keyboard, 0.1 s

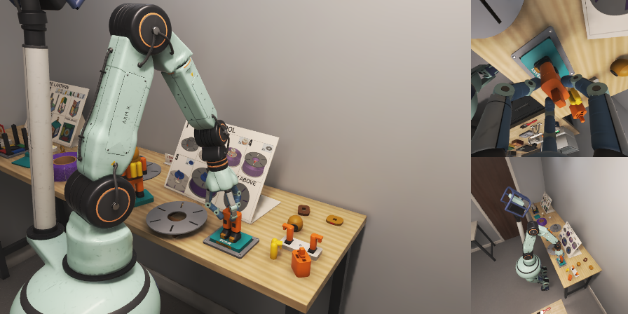R -14 601 983, 20 98 -8, 97 -21 -9, 36, tips 0 -23 147, 26 15 147, -21 13 146. Base. Camera 1550, 0 39 92, 100 -1 0

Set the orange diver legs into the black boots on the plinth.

> f1 x16
